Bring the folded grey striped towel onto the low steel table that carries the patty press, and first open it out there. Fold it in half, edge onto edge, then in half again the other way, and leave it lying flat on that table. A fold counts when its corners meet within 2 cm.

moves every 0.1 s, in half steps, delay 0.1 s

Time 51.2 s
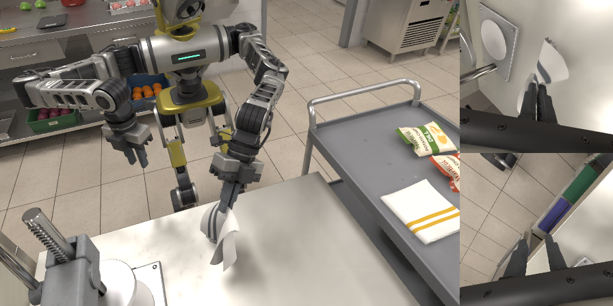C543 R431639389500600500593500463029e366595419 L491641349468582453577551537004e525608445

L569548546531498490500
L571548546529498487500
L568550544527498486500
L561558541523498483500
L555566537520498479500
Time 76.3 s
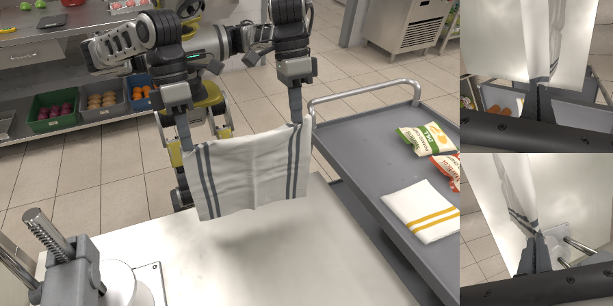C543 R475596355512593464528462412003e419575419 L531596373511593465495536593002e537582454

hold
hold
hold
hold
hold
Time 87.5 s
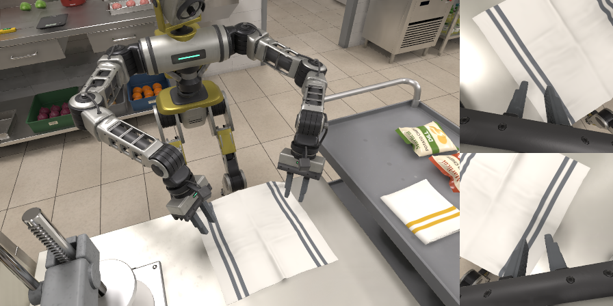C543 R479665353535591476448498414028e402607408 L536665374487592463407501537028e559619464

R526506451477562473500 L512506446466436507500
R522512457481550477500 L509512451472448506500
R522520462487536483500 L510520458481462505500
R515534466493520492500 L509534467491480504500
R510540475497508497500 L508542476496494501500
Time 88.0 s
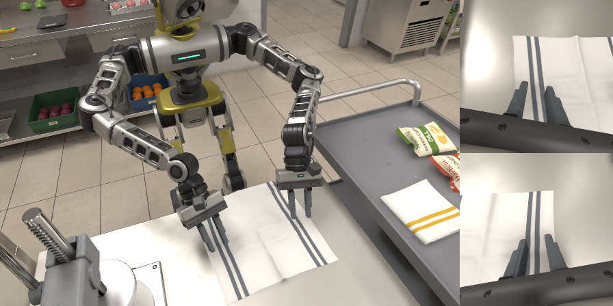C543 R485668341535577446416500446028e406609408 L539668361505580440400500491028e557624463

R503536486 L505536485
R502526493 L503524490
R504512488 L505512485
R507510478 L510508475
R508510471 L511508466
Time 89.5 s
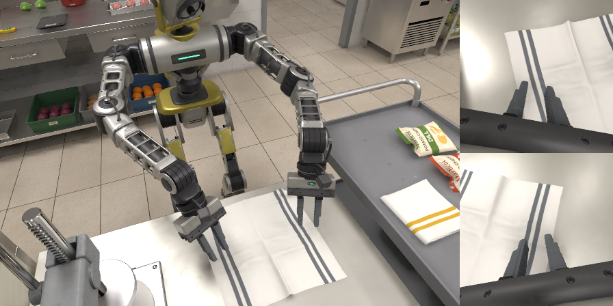C543 R485665338537585463434496425028e415612410 L541665356493587452402503519028e546621455

R469498563522430530500 L483494573533570492500e500472496
R470500567515430533500 L482494576530570484500e505480502
R467498564505432536500 L484492575525572475500e511488506
R469500563502432538500 L484494570522572472500e514486508
R469502559502434538500 L485498568522568472500
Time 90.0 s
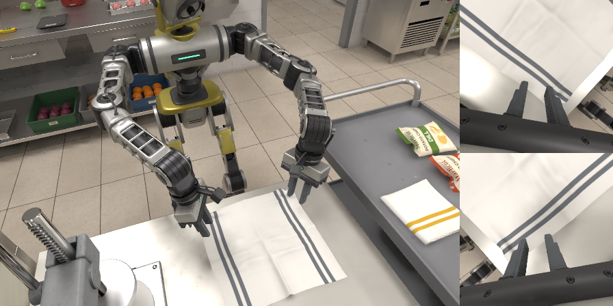C543 R476665355520598495494496400028e415609410 L536663376487598486436503576028e548616455

R473510551501446532500 L488506563517554478500
R479516545502462521500 L488514552513540484500
R482530537502480510500 L490530540508522493500
R489540528 L490538530
R495528515 L498528516
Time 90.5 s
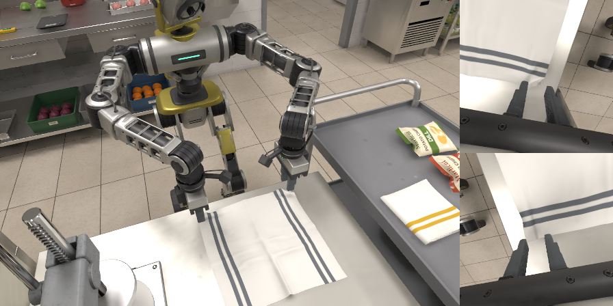C543 R470670367501600500531500405028e412607409 L533667390500600500469500595028e553616459

L500510504
R500500500
hold
hold
hold
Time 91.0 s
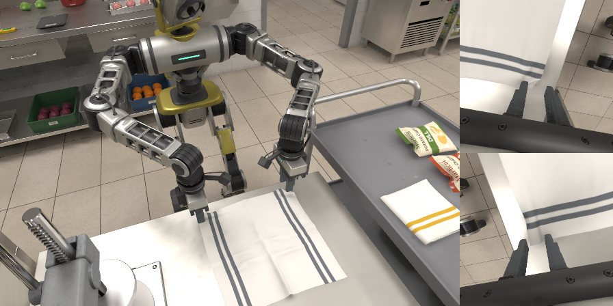C543 R470672368501600500531500405028e410609409 L533670391499600500469500595028e555618460

R501502502498500501500 L499502498499500498500
R501504502 L499506498
R501506504497500499500 L499510496497500499500
R501506504496500500500 L500512496495500498500
R501506504496500500500 L501512497495500498500
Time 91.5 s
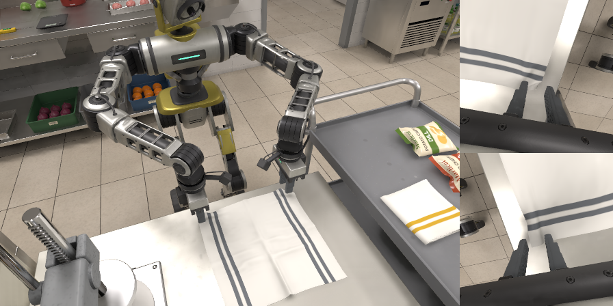C543 R470673369501600498531498405028e410609409 L533671391501600499469502595028e554619460

R501506504 L501512497
R500506504497500499500 L501512497497500499500
R501506504496500500500 L501512497496500500500
R501508502 L502510499497500499500
R501510502 L500510500
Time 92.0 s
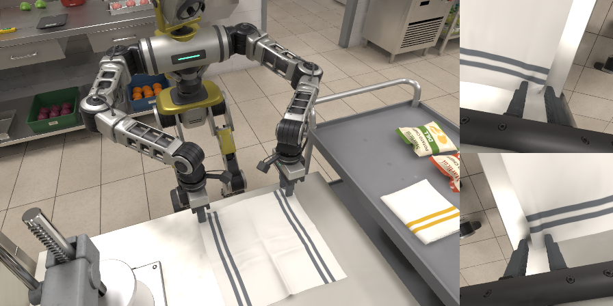C543 R471674370501600495531494405028e408609409 L533674390502600495469505595028e555620461

R500512500 L500512500
R500512500 L500512500
R500500500 L500500500
hold
hold
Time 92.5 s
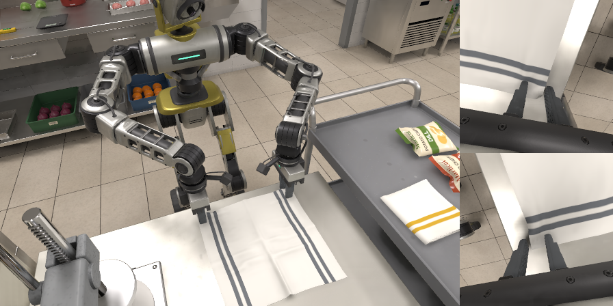C543 R471676370501600495531494405028e408610409 L533676390502600495469505595028e555621461

hold
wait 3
R500502500 L500502500
R500502500500500500472 L500502500500500500471
hold
hold
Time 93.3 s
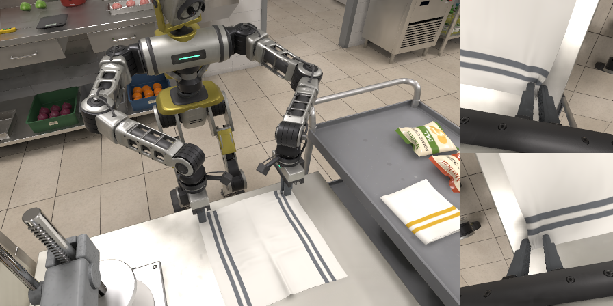C543 R471676370501600495531495405022e408610409 L533676390502600495469505595009e555621461

R500504500 L500502500
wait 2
R500498500 L500498500
R499474503 L499474503
R498452505 L498450505
R498460505 L500460504
L501486502
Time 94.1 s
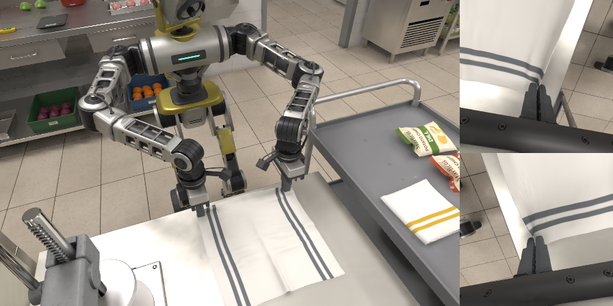C543 R470672370501600495531494405002e407607409 L533672390502600495469505595002e556619461

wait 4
L500502500
hold
L501502502
hold
hold
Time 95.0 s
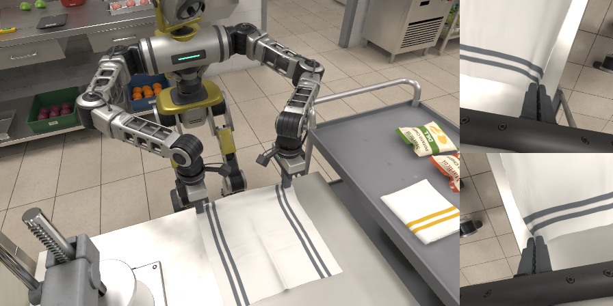C543 R470669371501600495531495405002e407607409 L533669391502600495469505595002e556619462

hold
R499498503 L499498503498500501500
R496486517493500498500 L494486517493500498500
R489472534485500495500 L488474535486500497500
R484460549482500492500 L484460549481500495500
R482454554483500494500 L482454554481500495500
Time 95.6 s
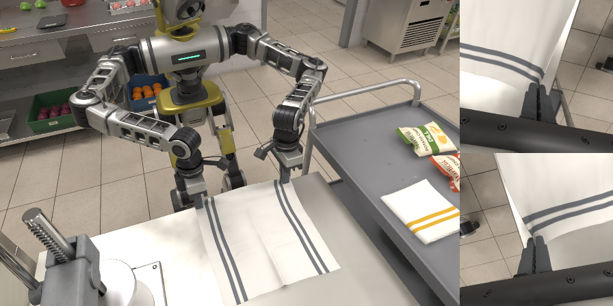C543 R469666375503599489531489406002e401604408 L532666395503599489469511594002e561618466

R482444554 L482444554
R483440550500500500500 L483440550502500499500
R487448539504500500500 L487448539
R491460527505500502500 L492458529504502500500e507476506
R497478514 L496478517
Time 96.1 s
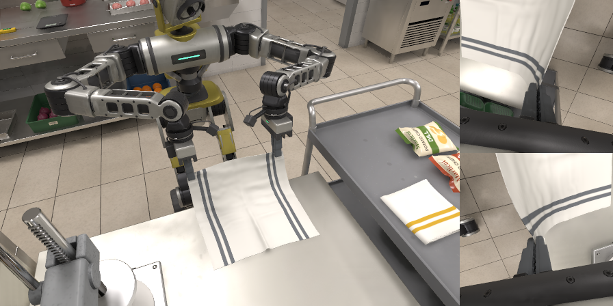C543 R465653387506598482530481407002e390596410 L527653407506598482469519593002e568614473

R500492504 L498492505503500501500
hold
hold
hold
hold
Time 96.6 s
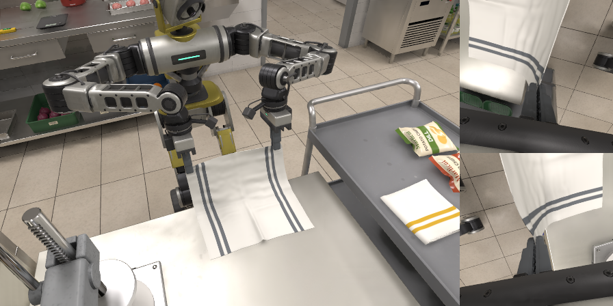C543 R464649390505598483530483406002e390595411 L526649410505599484470517594002e568612474

hold
R505496481504500500500 L507498480505500502500
R512492459511500502500 L513492456510500505500
R519492439517500506500 L519490437515500505500
R524492429517500506500 L523490427517500504500
R527496421 L527496421
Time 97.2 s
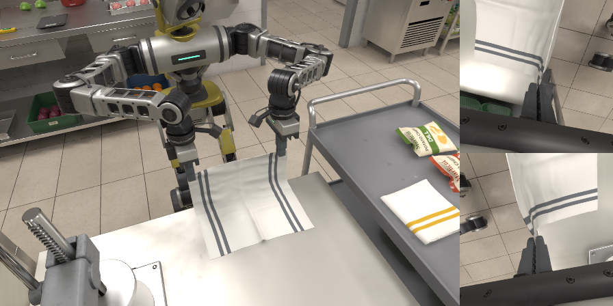C543 R467647382503600492531491405002e397595410 L529647402503600491469509595002e563610468

R526504417500500500500 L526504417
R525514420493500498500 L527514419495500498500
R523524425490500497500 L526524423490500497500
R520534435483500496500 L522534434485500495500
R517540444478500493500 L517542444480500493500
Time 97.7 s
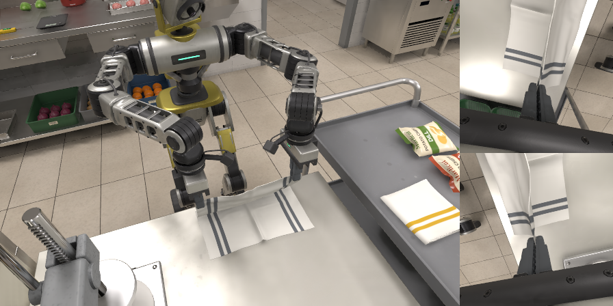C543 R474650361503600494531493405002e416599410 L536649381502600493469507595002e548608455

R514546452478500493500 L516546453477500492500
R514548458478500493500 L516550458478500493500e503520501
R512542465481500495500 L514544463481500495500
R508532471485500495500 L508534471485500495500
R504518483 L504518483
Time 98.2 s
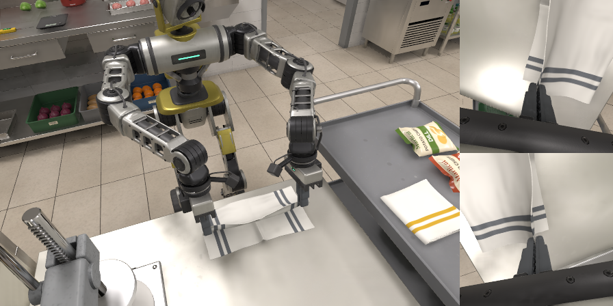C543 R478662348508596474530473409002e420606411 L541662367508596474470527592002e546613453

L502506495
hold
hold
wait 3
R503520490493500498500 L505520490496498500500
R506542483489500498500 L508542482493498498500
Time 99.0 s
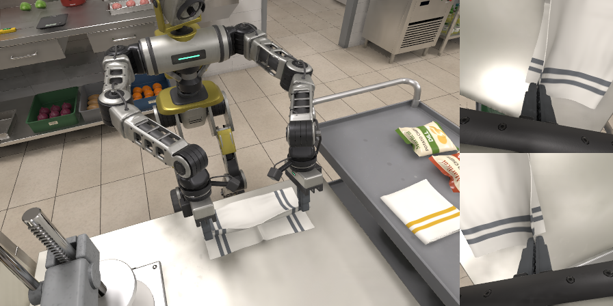C543 R478664347509596472530471409002e420607411 L541664366509596472471529591002e545614453

R508548482493502498500 L507548480495500498500
R507538484497500499522 L506538483497500499521
R503522490 L503520490
L501508497
hold
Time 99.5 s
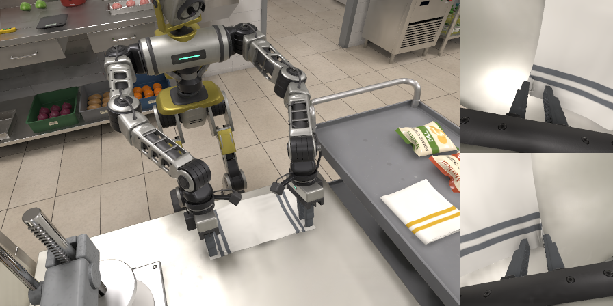C543 R480674343510594468529466411024e424613412 L543674362510595469470532590023e540619451

R501500497497502499500 L501500497497500499500
R506498483490502497500 L504498483490500497500
R511496468483500494500 L511496468483500494500
R515496460477498492500 L512496459477500492500
R512494459476500492500 L513494461476500492500
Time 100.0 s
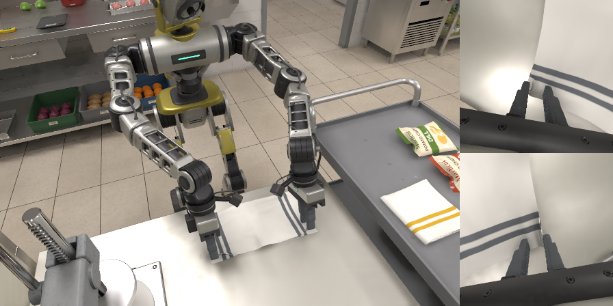C543 R481673339512591461528459413024e424613412 L544673358512592462471539587023e540619451

R509480473 L509480473483500496500
R503466490496500500536 L505466492496496501508
R494454507506498500500 L495456515508480514500
R483450517517498500500 L490458536515462528500
R470440533523498500500 L489468543517450532500
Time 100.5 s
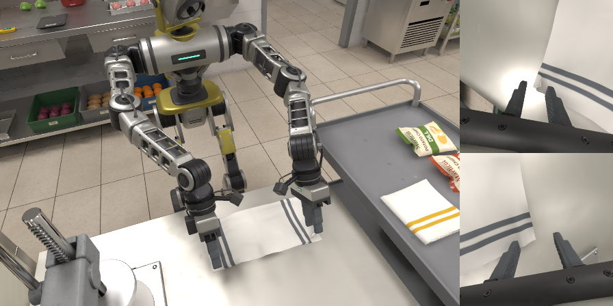C543 R482666334516587453527450417060e424611412 L545667354514588455465547581031e540617451

R457434549526498501500 L490482542518446530500
R443442558525500503500 L489492538518440525500
R436456567524500508500 L489498534519432523500
R431466571523500508500 L490502536521428522500
R429470572519500510500e420468505 L490504536521428522500
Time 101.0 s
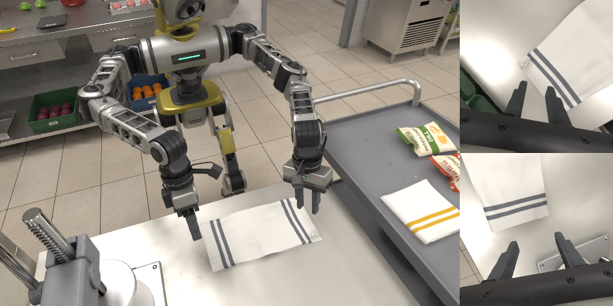C543 R472652345515595471528468410060e407601409 L543662364508596474422522559031e539613450

R430470574517500511500 L491506533521428522500
R430470574516500509500 L492508529519430523500
R430470574518500508500 L493516526513440517500
R430470574518500508500 L494526524506450510500e546522519
R433472571516500509500 L500538517501458504500
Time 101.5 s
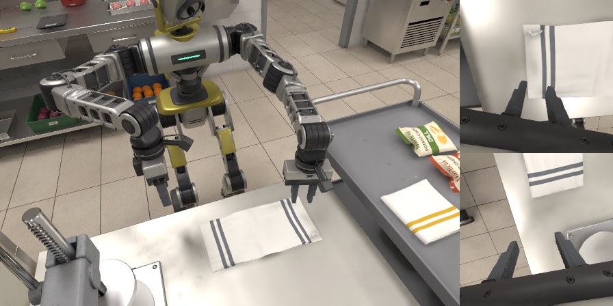C543 R451643367506599488531487406060e386594412 L540664373496600496400496494031e533612447

R437474565516500509500 L498544507498466501500
R452480548513500506500 L498530501498480501500
R473488530508502503500
R486496514
hold
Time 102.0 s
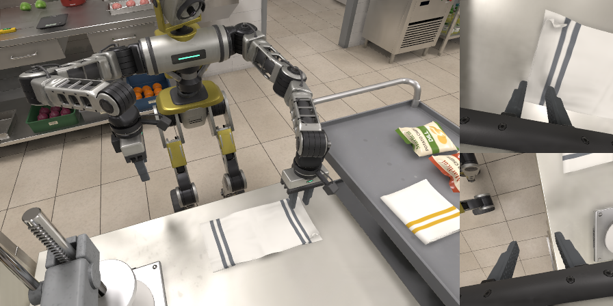C543 R437636381501600499531499405060e374592416 L540672376495600495405494469031e540618451

R500500500
hold
R500500500 L500498496497498497468
L501484480480492486500
L501474463463484476500
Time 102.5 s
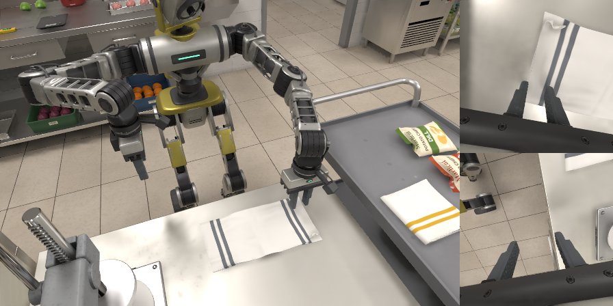C543 R436636382500600500530500405060e373591416 L540672375496600494405494468028e540618451

L501480452452478471500
L502494444450474470500
L504508443451474474500
L503516447457478478500
L511524462473488487500
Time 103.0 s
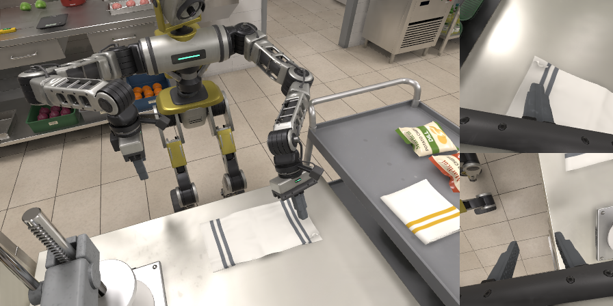C543 R436636382500600500530500405060e373591416 L541669361528584454414501449000e547622455

L520526473
L526518477
L526508477
L526504479
L525504482
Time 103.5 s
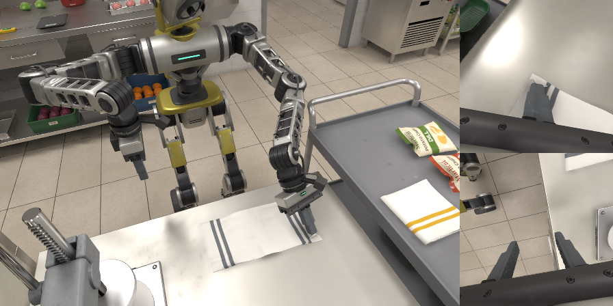C543 R436636382500600500530500405060e373591416 L546674354533579449416500446000e541625453

L518504487
L512506491
L507506495
L502502499
L500482500
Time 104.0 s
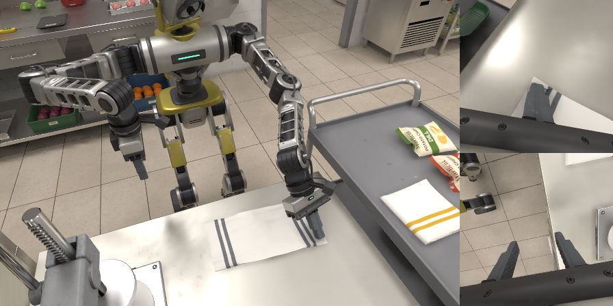C543 R436636382500600500530500405060e373591416 L550674351533579449416500446000e537624450

L501462502503500501532
L494456517514508508500
L488466535527516513500
L481478550539524517500
L475490559545528521500
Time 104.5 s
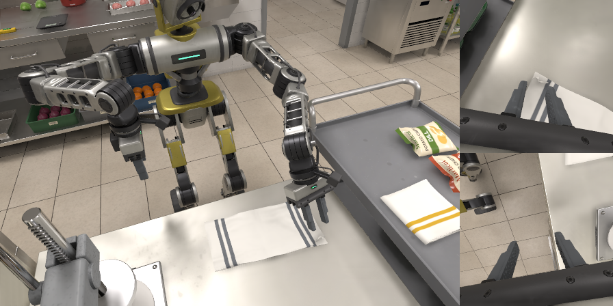C543 R436636382500600500530500405060e373592416 L548666356524588458412501453032e540619451

L475502552538526522500
L482514541529520519500
L492530523515510516500
L497538508504502511500
L499528503500500504500
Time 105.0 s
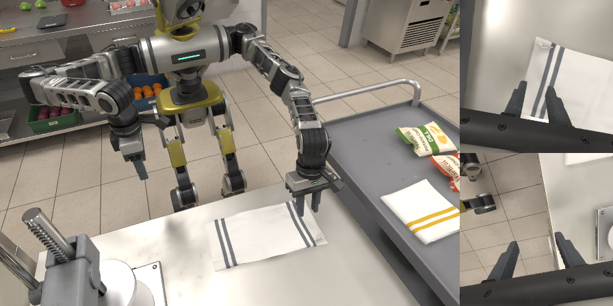C543 R436636382500600500530500405060e373591416 L544668366503598479405496469032e538617449

hold
hold
hold
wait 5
R521510492499512498485
R544520485500526496500
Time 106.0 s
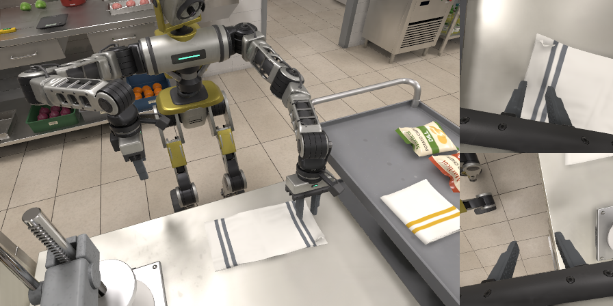C543 R436636382500600500530500405060e373592416 L544672366501598479405494469032e538618450

R571534477502542493500 L502500499
R588542468501556491500
R600546464499562492500
R602548465499564492500e590514483
R602550465496564491500e590516489
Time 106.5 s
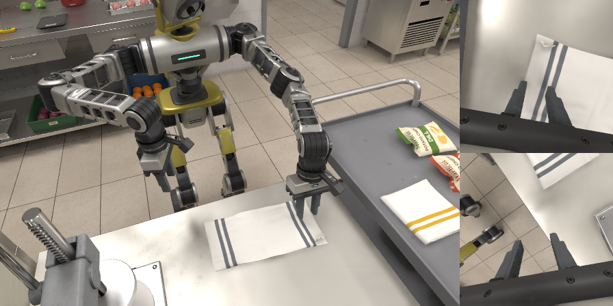C543 R456645375506600499489500401045e389595411 L544671366501598479405494469032e538618450

R603548462494564490500
R603548462494564490500
R600546464492562490500
R585542470493558492500
R566540477493552494500 L496500501e504494499
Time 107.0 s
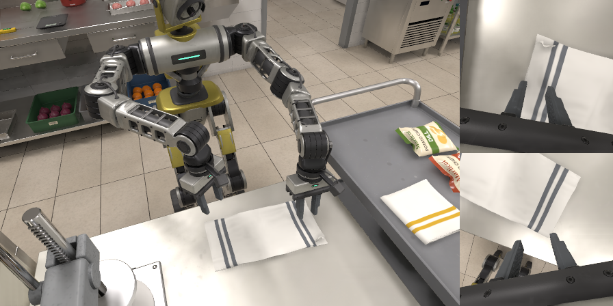C543 R483659365511599490435500424045e416601410 L544671366501598479405494469032e538618450

R545544483494532496500 L478498515508500499500
R528548489 L463498527516500498500
R512548493 L461510526516500498500
R506544498500500500500 L473520519512500498500
R502534499 L485524510
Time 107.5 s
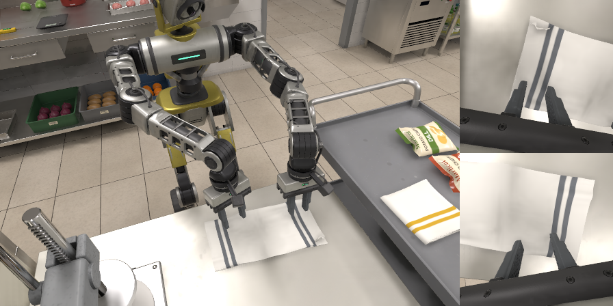C543 R494671362511598484418500443045e432609415 L538672370502599487405498469032e537618449

R499522503 L494520507
R494512513 L496512517
R490508525 L493504531
R489508532 L488504541
R488508535 L486504542
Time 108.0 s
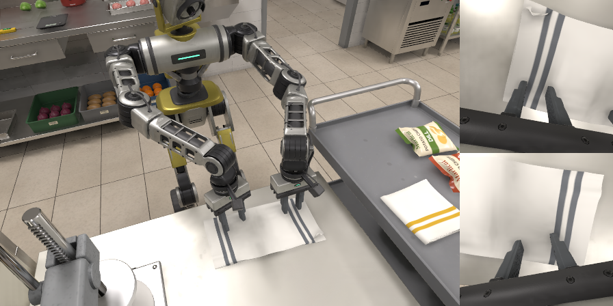C543 R494675363511598484418500443045e429611413 L535676374503599490405500469032e542622452

R488508535 L488504541
R488508530 L490500536e532506522
R493508520 L493484522503500501500e519490510
L499466503500498500490
L506464483492492497490
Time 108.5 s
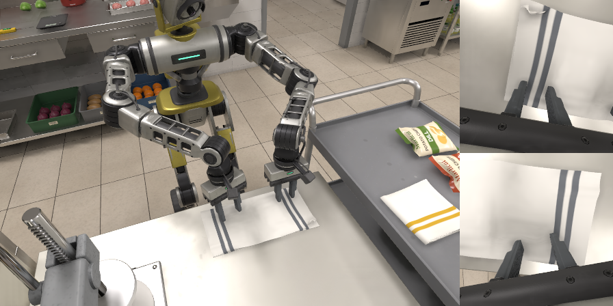C543 R492675371512598483418500443045e421608411 L532674385503599490405500469032e551624459

L511476468484484491469
L517492450473472485500
L522500440466466483500
L522504445468470484500
L518504457473476487500
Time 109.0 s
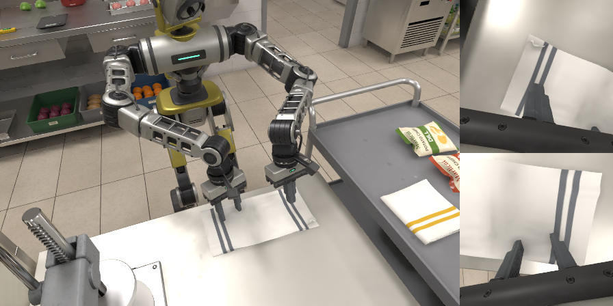C543 R491675372512598484418500443045e421608411 L535669375516595474413501451000e550622457

L510502475484486493500
hold
hold
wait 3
L500502500
hold
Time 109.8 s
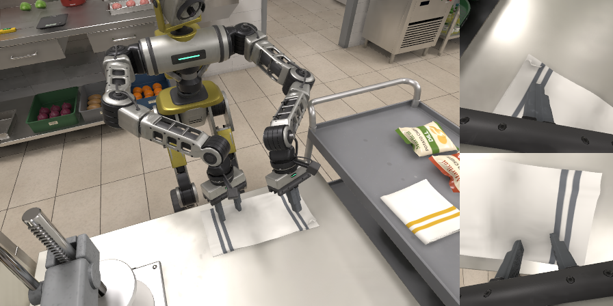C543 R492675372512598484418500443045e421608411 L538669369525590465419499441000e548623456

L500502500
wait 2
L512512493
L522524485499498498500
L525526482
L525518482
L527510481
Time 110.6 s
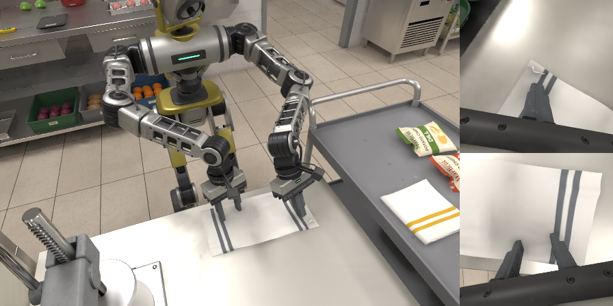C543 R491675372511598484418500443045e421608411 L541673366526590465420500441000e546624455

L525504482
L523502483
L523502483
L524502484
L522502485
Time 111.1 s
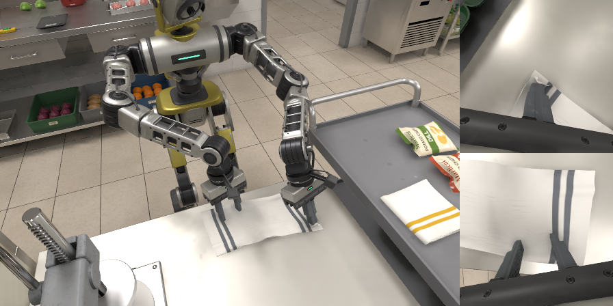C543 R492675372512598484418500443045e421608411 L548675362526590465419500441000e542623453

L517506489
L512508491
hold
L504508499502500499500
L504508500
